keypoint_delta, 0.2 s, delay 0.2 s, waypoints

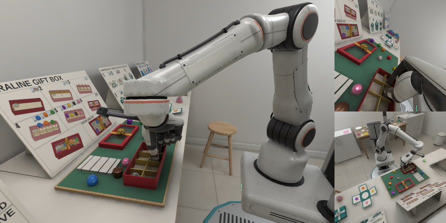R -23 316 480, 2 99 15, 22 -15 96, 2, tips 21 49 177, 22 84 178, 9 62 103, -14 57 89, -30 55 82. Base. Camera 358, 1 33 94, 100 -3 0

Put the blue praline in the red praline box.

R500490500499501495501500504t500500499i500499500m499500502r500500503l500501502 B501500500
